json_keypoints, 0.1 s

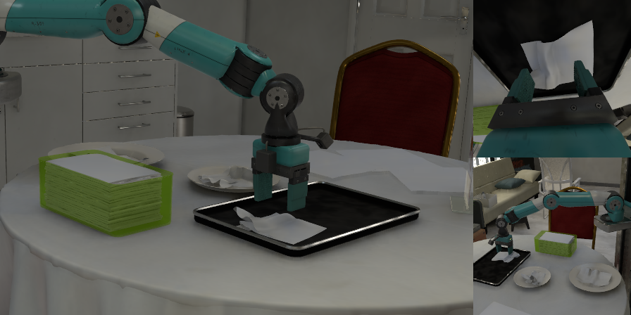R 845 -295 806, 3 3 -100, 71 -71 0, 70. Camera 768 -1665 1193, 0 97 -22, 100 1 4
{"arm": {"points": [840.7, -298.2, 926.3, 812.6, -263.3, 806.2, 876.4, -326.8, 806.5]}}

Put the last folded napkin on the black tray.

{"arm": {"points": [827.8, -294.3, 967.8, 796.0, -255.7, 847.8, 866.9, -326.4, 848.0]}}
